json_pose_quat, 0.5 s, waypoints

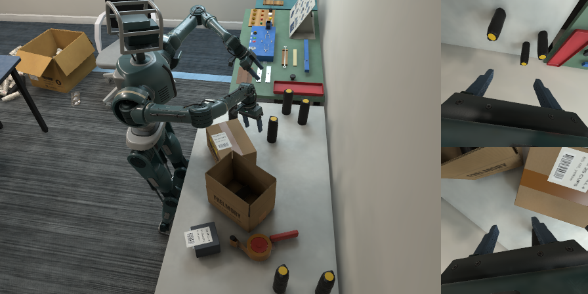R 537 -28 291, 19 -9 -98, -83 51 -21, 70. L 526 299 371, 67 -6 -74, 9 100 0, 85. Base. Camera 650 -1268 1496, -15 66 -73, 98 18 -4
{"right": {"position": [0.537, -0.028, 0.291], "rotation": [0.060, -0.487, 0.867, -0.088], "gripper": 0.070}, "left": {"position": [0.526, 0.299, 0.371], "rotation": [0.357, 0.039, 0.933, -0.017], "gripper": 0.085}, "base": [0.000, 0.000, 0.000]}

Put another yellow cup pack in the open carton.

{"right": {"position": [0.537, -0.029, 0.291]}, "left": {"position": [0.525, 0.299, 0.371]}, "base": [-0.003, 0.080, 0.011]}
